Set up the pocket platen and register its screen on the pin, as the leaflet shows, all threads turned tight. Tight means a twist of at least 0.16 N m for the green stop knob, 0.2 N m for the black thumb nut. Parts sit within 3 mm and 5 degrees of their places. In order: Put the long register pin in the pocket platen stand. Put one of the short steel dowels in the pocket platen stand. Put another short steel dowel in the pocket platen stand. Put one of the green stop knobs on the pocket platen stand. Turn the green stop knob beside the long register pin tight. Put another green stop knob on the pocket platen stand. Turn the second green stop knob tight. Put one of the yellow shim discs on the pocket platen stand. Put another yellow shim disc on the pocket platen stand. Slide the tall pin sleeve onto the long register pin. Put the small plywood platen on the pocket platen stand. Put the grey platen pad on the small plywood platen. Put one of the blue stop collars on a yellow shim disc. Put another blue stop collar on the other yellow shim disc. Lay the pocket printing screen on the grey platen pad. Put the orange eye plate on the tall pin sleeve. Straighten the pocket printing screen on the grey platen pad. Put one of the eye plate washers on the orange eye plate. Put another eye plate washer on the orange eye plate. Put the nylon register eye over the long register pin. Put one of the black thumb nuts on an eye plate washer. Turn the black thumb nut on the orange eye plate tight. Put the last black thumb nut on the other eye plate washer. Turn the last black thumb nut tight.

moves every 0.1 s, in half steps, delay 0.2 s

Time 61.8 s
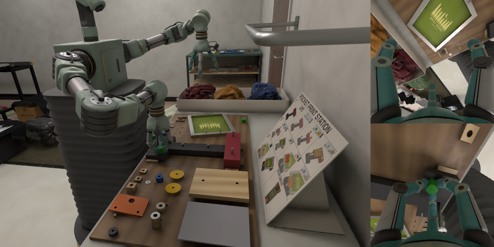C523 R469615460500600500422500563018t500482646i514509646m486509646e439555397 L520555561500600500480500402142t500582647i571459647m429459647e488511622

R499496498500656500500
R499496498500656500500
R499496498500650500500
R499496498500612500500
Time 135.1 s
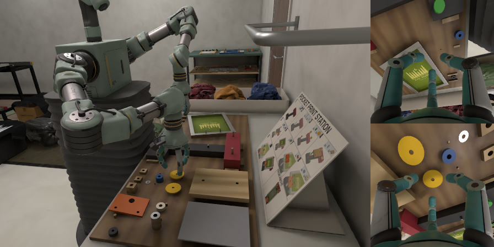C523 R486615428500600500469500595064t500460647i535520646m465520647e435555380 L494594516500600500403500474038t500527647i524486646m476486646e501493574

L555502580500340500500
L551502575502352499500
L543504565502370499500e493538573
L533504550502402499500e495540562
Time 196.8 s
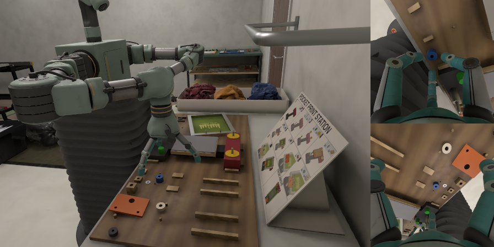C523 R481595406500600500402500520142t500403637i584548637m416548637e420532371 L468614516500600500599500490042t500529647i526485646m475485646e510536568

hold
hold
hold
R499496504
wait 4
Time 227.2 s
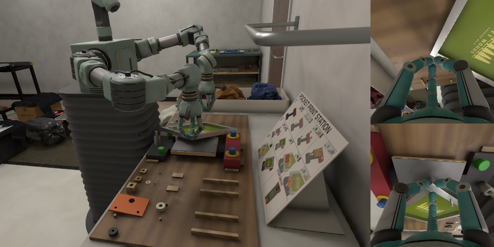C523 R501603464500600500422500563019t500485645i514507644m482512648e458540408 L524602541500600500504500400003t500511647i505497647m491495647e512513603

Ri485498494m520480484 L496500501498500501500t500508500i511494499m492495499
L495506504496498501500t500515499i518490499m484491499
R498498501 L490520508491496503500t500519500i519489500m483490500
R497500499t499514493i485499494m520479484 L486534509485494506500m488493500
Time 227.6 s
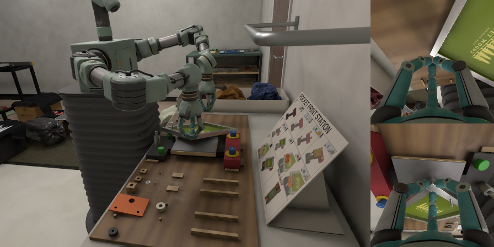C523 R501603464500600499422500562019t500485645i514507644m482512648e458540409 L524603540500600500504500400016t500517647i514493646m486492647e512514604

R497502499502502499500 L483546511479494508500
Rt499514493i486500495 L481550511475494507500
L481546511477494506500
L484536510481494507500
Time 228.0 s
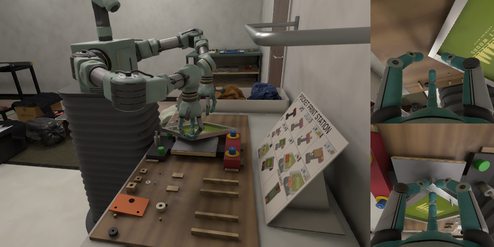C523 R501603463500600500422500562019t500485645i514508644m482512648e458540408 L522609541497599491507491401044t500530647i526485647m474485647e512521610

Rt499514493i486501495m520478483 L489522506
L495510504492498503500
L496504501
Rt499514493i487501496
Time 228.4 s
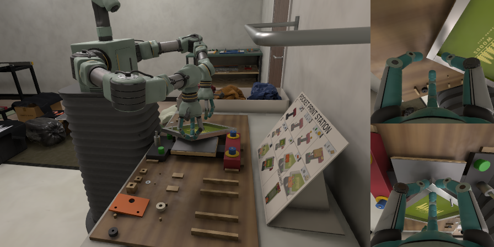C523 R501603463500600500422500562019t500485645i514508644m482512647e458541408 L520614542494598482510483402044t500530647i526485647m474485647e510526615

hold
hold
Rt499514493i487502496m521477482
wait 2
R498498501 L496502500
L495510498501500497500
R498500501t499513493i488502496 L493522494
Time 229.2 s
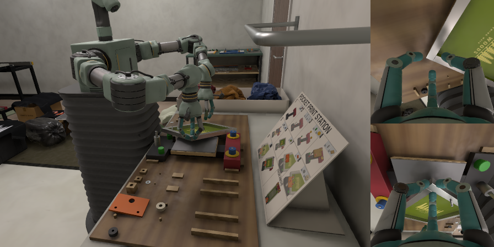C523 R501603463500600500422500562019t500485645i514509644m482512647e458541408 L520614542494598482510482402044t500530647i526485647m474485647e510527616

R497500499t499513493i488503496m521478482 L493532492
Rt499513493 L493536494
Rt499513493 L493534494t500495500i496502500m504502500
Rt499513493 L496526495t500494500
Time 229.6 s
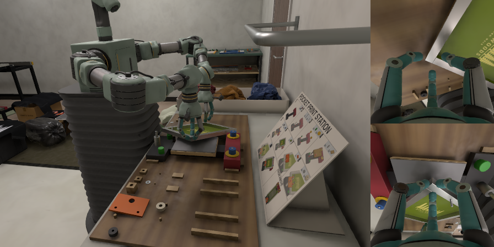C523 R501604463500600500422500562019t500485645i514509645m482512647e458541408 L519618541495598482510483402044t500530647i526485647m474485647e511530614

Rt499513493i489502496 L497516497t500494500i495502500m504502500
Rt499513494 Lt500494500i495503500m504502500
Rt499513494 L498502501t500494500i496503500m504502500
Rt498513494i489501497 Lt500497500i496503500m504503500
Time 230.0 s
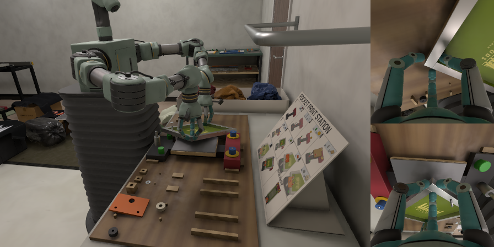C523 R501604463500600500422500562020t500485645i514510645m482512647e458541408 L519622541495598482510483402032t500523647i521487647m478488647e511532613

Rt498513494 Lt500500499i495503500m504503500
Rt498513493 Li499500500m504503500
Rt498513493m522479482 Lm505502500
Rt498513493 Lt500496499i494503497m504502498
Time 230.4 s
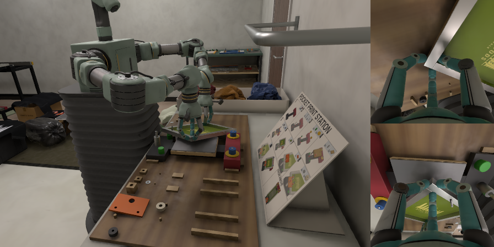C523 R501604463500600500422500562020t500485645i514510645m482512647e458541408 L519622541495598482510482402026t500522646i519489647m483490647e511532613

Rt498513494 Lt500490496i486508493m511506494
Rt498513494 Lt500484493i479513488m518511488
Rt498513494 Lt500483492i477513486m519512487
Rt498513493 Li478513487m518512489
Rt498513493 Lm517512489
R498498501t499510495i492499497m517483487
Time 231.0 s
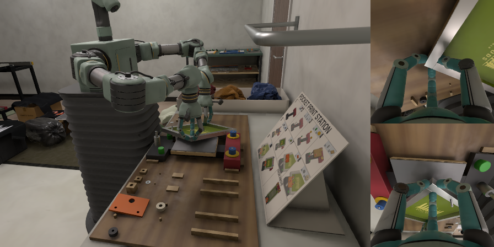C523 R501604463500600500422500563021t500485645i515510645m482512647e458541408 L519622541495598482510482402021t500519645i517491646m487491645e511532613

R498498501500500500500t500503499i497500499m506494497
R498498501500498500500t500499500i501500500m499500500
Rt500498500i502501500m498501500
Rt500497500i503502500m498501500
Rt500496500i503503500m497501499 Lm516513490
Rt500489501i509505501m492503499
R498498501496500500500t500489501i508503501m493502499
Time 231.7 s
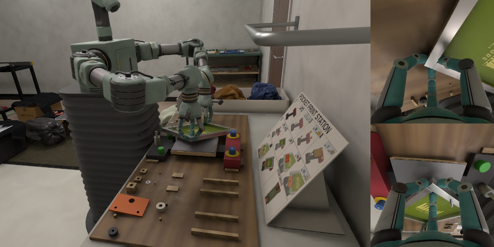C523 R501604463500600500421500562028t500481646i518512645m479514648e458541408 L519622541495598482510482402021t500519645i517491646m487491645e511532613

R499498503490498502500i506502501m497501500
R498500505484498504500
R498500507481496507500m501499500
R498500507477496508500t500499500i501500500
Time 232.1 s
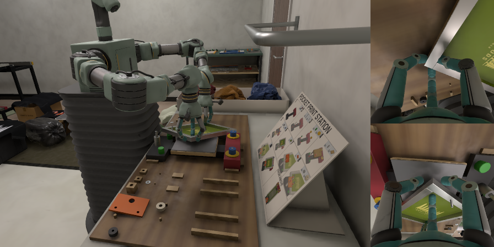C523 R501604463499600496421502561044t500471647i525515646m473516647e460540410 L519622541495598482510483402021t500519645i517491646m487491645e511532613

R498500505477496508500
R498500505479496508500
R498500505483498506500 Lm515514489
R497500503489498504500
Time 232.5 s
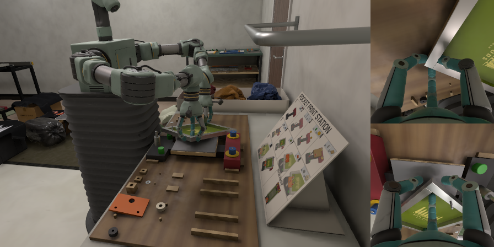C523 R501605464495599485420505559044t500470647i526515646m474515647e466537415 L519622541495598482510482402021t500520645i517491646m487491645e511532613

hold
hold
Rt500504500i497498500m504498500
Rt500505500i496498500m505497500
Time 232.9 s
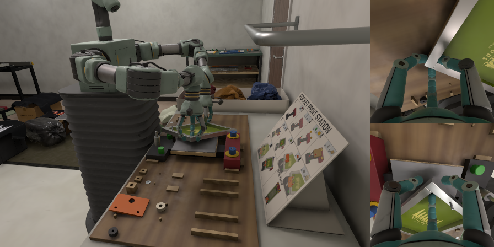C523 R501605464493598480419507558044t500470647i526515646m474515647e468536417 L519622541495598482510482402021t500520645i517491646m486491645e511532613

Rt500505500m505497500
Rt500505500i496498500m505497500
Rt500505500i496498500m505497500
Rt500505500i496498500m505497500
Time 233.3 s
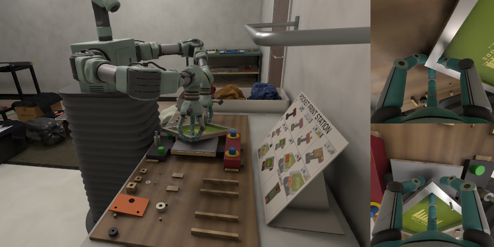C523 R501605464493598480419507558033t500476647i522513646m479512647e468536417 L519622541495598482510482402021t500520645i517491646m486491645e511532613

Rt500505500i496498500m503499500
Rt500505500i496498500m501500499
Rt500500499i496498500m500500499
Rt500499499i496497500
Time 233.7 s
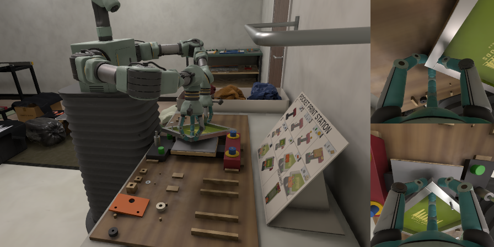C523 R501605464493598480419507558025t500481647i517510646m481511647e468536417 L519622541495598482510482402021t500520645i517491646m486491645e511532613

Rt500506498i496497498m507496497 Lt501484493i478513487m514515489
Rt500513495i488493493m516491493
Rt500517493i482490489m521488489
Ri482490489
R498496501m520489489
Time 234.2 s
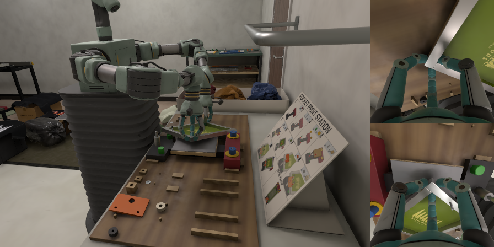C523 R501605464493598480419507558020t500483646i515509646m483510646e468536417 L519622541495598482510482402021t500520646i517491646m486492645e511532613

Rt500516492
Ri482490489m521488488
hold
Ri481489488m522488488
Rt500517491m522488487
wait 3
Lt501484493
R499496503 Lt501484493m513515490
Lt501484493
Lt501484493
Lt501484493
Lt501484493
Lt501484493
Lt501484493
Lt501484493m513516490
R497494503 L498496501t501484492
R497492503 L496492501501500497500t501484492
R497488503502500499500 L497484503503500497500t501484492
R494486502504500499500 L495472504505500496500t502484492
R492482501509500497500i480490488 L495456504509500497500t502484492
R490480497512500493500 L494440502513500495500t502484492m513515490
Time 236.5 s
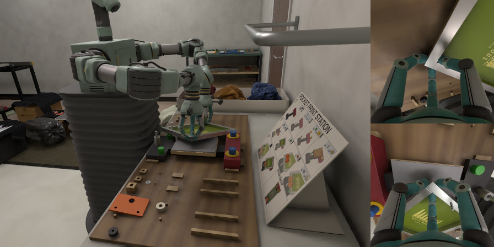C523 R501604464493598480419506559020t500483646i515509646m483510646e468536417 L519622541496598482509483402021t500520646i517491646m486492646e511531614

R488480490518502491500 L498426494519502493500t502484492
R484480485520506491500 L503416486522506490500t502484492m512515490
R470482475520516491500 L516418469522514490500t502484492
R455486470520526491500 L528426449520524491500t502484492i478513486
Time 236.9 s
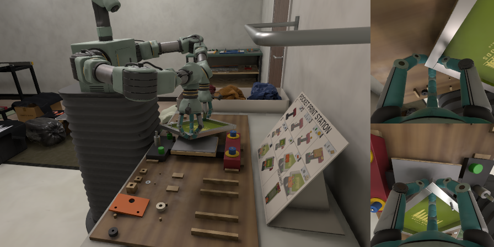C523 R500602464497599487420505559020t500483646i515509646m483510646e463536412 L519613542498599489508489401021t500520646i517491646m486492646e512522610

R438488463514540493500 L541442425516538492500t502484492
R424490462511550496500 L550458405511548494500t502484492
R414492463506556498500 L554474386506556498500t502484492
R410494469502562499500 L556486375502560499500t502484492
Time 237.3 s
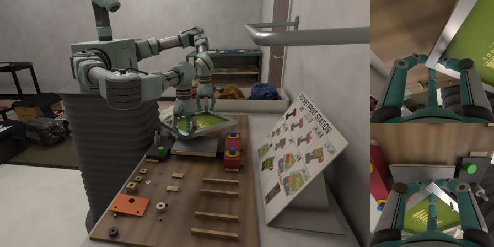C523 R493600459500600497429502571020t500483646i515509646m483510646e451539403 L524603534502600499493499400021t500520646i517491646m486492646e513514596

R410496476500564500500 L553492366502564499500t502484492
R415498482500564500500i481490489m523489487 L547494361499564498500t502484492
R422502490500562500500 L540498360499562498500t502484492
R432504495500558500500 L533500364499558498500t502484492i477513486
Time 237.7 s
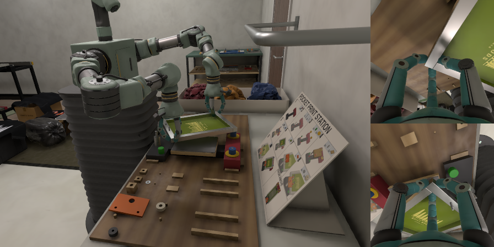C523 R480600454500600499456501590020t500483646i515509646m483510646e439541397 L533601515503600501462502408021t500520646i517491646m486492646e514516575

R444506499500550500500 L525504382499550498500t502484492
R458508501500540500500 L516506405499540498500t502484492
R473508501500528500500 L507506433499526498500t502484492m511515491
R484506502500518500500 L503504461499516498500t502484492
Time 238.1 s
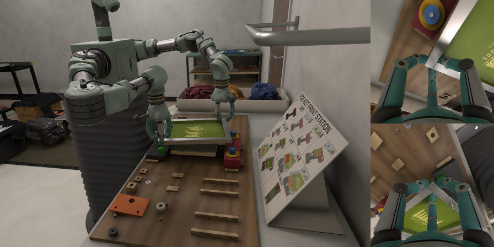C523 R470601452500600499484501599020t500483646i515509646m483510646e432544394 L538602495503600500435502424021t500520646i517491646m486492646e510521555

L499502481t502484492
Lt502484492
L497498499t502484492
Lt502484492
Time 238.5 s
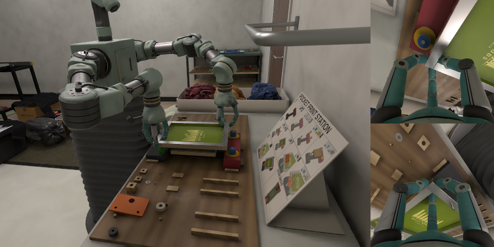C523 R467603452500600499495501600020t500483646i515509646m483510646e430545394 L539603488503600500428502430021t500520646i517491646m486492646e508524550

Lt502484492
Lt502484492
Lt502484492
Lt502484492
Lt502484492
Lt502484492
Rt501517491i480491489 Lt502484492
Lt502484492
R499500503 L497502503t502484492
R498508501 L497510503t502484492
R500516500 L497518503t502484492
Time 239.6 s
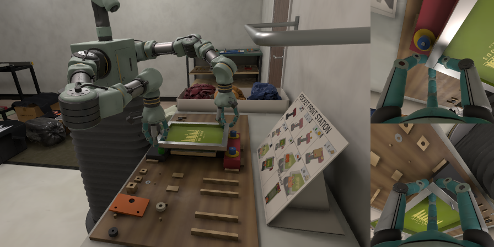C523 R467603452500600499495501600020t500483646i515509646m483510646e430545394 L540603487504600499428502431021t500520646i517491646m486492646e508524549

R503524501 L499524503t502484492
R503524501 L501524502t502484492
R503522503 L503522501t502484492i478514486
R503516503 L503516501t502484492
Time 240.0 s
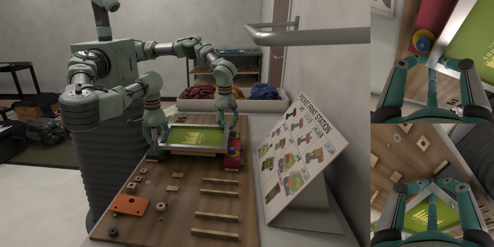C523 R467606452500600499495501600020t500483646i515509646m483510646e429547394 L540607487503600499428502431021t500520646i517491646m486492646e508526549

R503512501 L501512502t502484492
Lt502484492
R499500503 Lt502484492
Lt502484492m510515491
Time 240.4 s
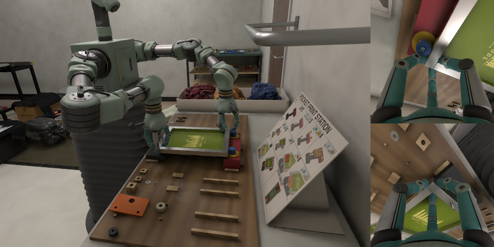C523 R468609452500600499495501600020t500483646i515509646m483510646e429548394 L540610487503600499428502431021t500520646i517491646m486492646e507529548

Lt502484492
Lt502484492
Lt502484492
Lt502484492
Lt502484492
Lt502484492
Lt502484492
Lt502484492
Lt502484492
Lt502484492
Lt502484492
Lt502484492
L497494503t502484492
Rt501514493i484493492m519491490 Lt501487494i482511490m510510494
R499494503500498500500t500505498i494497497m508496497 Lt501495498i493504497m503505498
R499494503500496500500t500499500i501500500m499500500 Lt500501500i501500500m499500500
Rt500498500i501501500m498501500 L497496503497496499500t500502500i502499500m498499500
R499496503t500497500i502501500m498502500 Lt500503500i502499500m497499500
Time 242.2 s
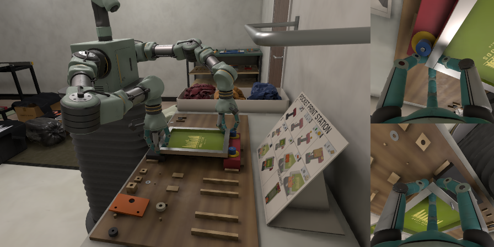C523 R468609452500600499494501600022t500482646i516510646m482511647e429548394 L540610487504600499428502430023t500521646i518491647m485491646e507529548

Rt500497499i503502499m497502499 Lt500504500i502498500m496499500
Rt500494500i505503500m496503500 L499496503500500500500
Rm497502500 Lt500501500i502498500m497498500
Rm499500500 Lm497497500
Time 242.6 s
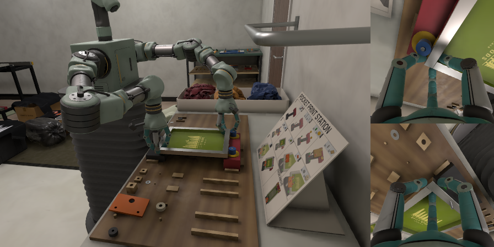C523 R468609452500600499493501600031t500478646i520512646m479513646e429548394 L540609487504600499429502429031t500525646i521489647m481490646e508529549

L497498503m497498500
Rt500499500 Lt500501500m498498500
hold
hold
hold
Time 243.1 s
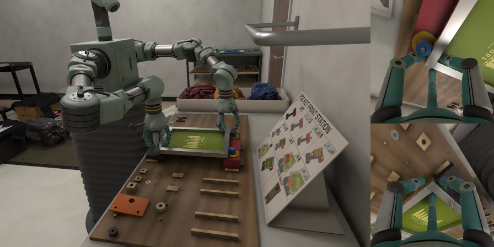C523 R468609452500600499493501600036t500474646i522513647m477513647e429548394 L540609487504600499429502430035t500526646i522487647m478487646e508529548

hold
L498498505
L498496507
hold
L498496505
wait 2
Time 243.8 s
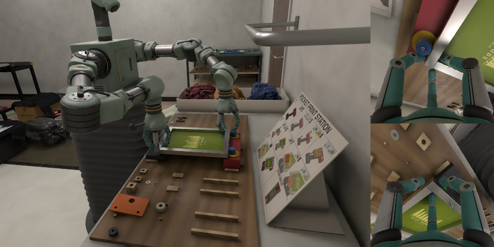C523 R468609452500600499493501600036t500474646i522513647m477513647e429548394 L540609488504600499429502430035t500526646i522487647m478487646e508528549

R499488503
R499476503
R499454503
R499440503
R499438503
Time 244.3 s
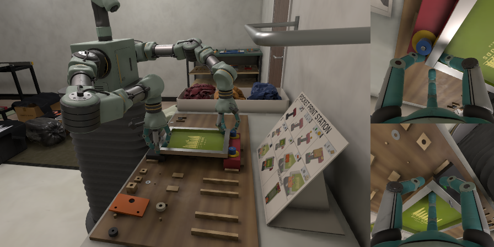C523 R468606452500600499493501600036t500474646i522513647m477513647e430547394 L540609488504600499429502430035t500526646i522487647m478487646e508528549

R499448503
hold
R496482501
hold
